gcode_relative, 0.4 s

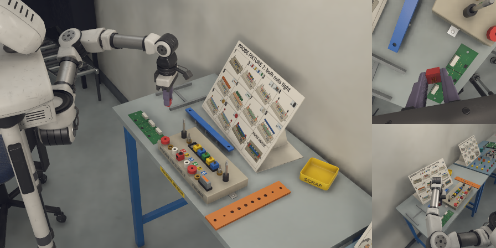R 648 83 118, 0 1 -100, -62 -78 -1, 23. Base. Camera 178 -1259 1097, 30 74 -61, 93 -37 0

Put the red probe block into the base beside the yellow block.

G91 G1 X10.6 Y-88.3 Z24.7 A-0.1 B0.1 C-16.5 S0.0
